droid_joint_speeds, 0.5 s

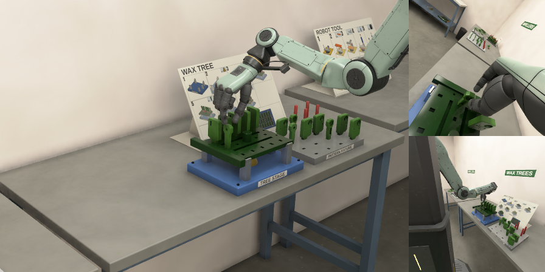R joints 61 23 78 45 -91 -77, 476 -401 172, 14 4 -99, 93 34 15, 10, tips 19 36 149, 21 77 150, 8 52 86, -13 48 78. Torso joints 824. Base. Camera 1071 1332 863, -26 -89 -38, -96 28 2

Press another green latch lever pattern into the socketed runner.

[0.30, -0.12, 0.26, -0.06, 0.07, 0.27, 0.92, 0.000, 0.000, 0.000, 0.000, 0.000, 0.000, -0.002, 0.000, 0.002, 0.000, 0.000, 0.002, 0.000, 0.000, 0.000, 0.000]
